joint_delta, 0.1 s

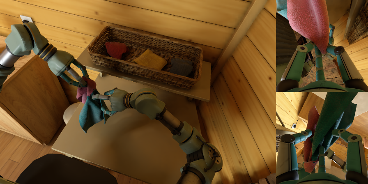R joints 67 31 -63 112 102 -62 -83, 480 58 274, 12 84 -54, -99 14 0, 61, tips 0 -39 147, 34 19 146, -34 19 146. L joints 74 42 -41 108 140 -106 -82, 473 108 383, 6 -71 -71, 100 0 9, 4, tips 0 7 148, 12 -6 147, 5 -9 141. Torso joints 347. Base. Camera 118 -174 874, 60 13 -79, 29 -95 7

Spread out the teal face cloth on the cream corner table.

R499497499498496501501501t500500500i500500500m500500500 L500500500500500500500545t500464470i460522459m524526468 B500500500
